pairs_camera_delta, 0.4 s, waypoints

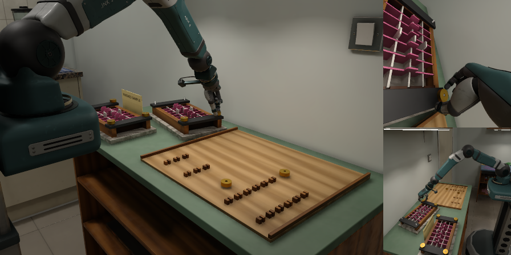R 94 -61 1248, 25 93 26, 27 -32 91, 22, tips 15 21 124, 15 73 126, 6 44 74. Base. Camera 1254, -1 -94 -33

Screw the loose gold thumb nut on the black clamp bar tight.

position x=-2 y=+2 z=+1 rotation rx=-2.4 ry=-10.3 rz=-19.2 grip=+1 thumb thumb_x=+0 thumb_y=+0 thumb_z=+0 index index_x=+0 index_y=+0 index_z=+0 middle middle_x=+0 middle_y=+0 middle_z=+0 | base forward=+0 left=+0 turn_left=+0.0
